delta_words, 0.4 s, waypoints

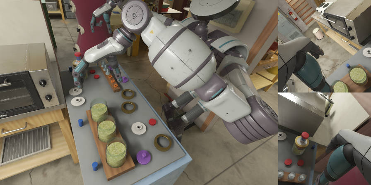R -223 352 1042, 0 100 0, -98 0 -22, 65, tips 22 -3 155, 22 111 154, 9 55 93. L -107 332 445, 0 100 0, 96 0 27, 119, tips 22 14 152, 30 -130 154, 6 -130 154. Camera 673, 7 64 76, 99 -11 0

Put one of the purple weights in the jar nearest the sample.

R right 11 down 36 away 4 cw 5 close 18t500512498i500483500m500500500 L right 0
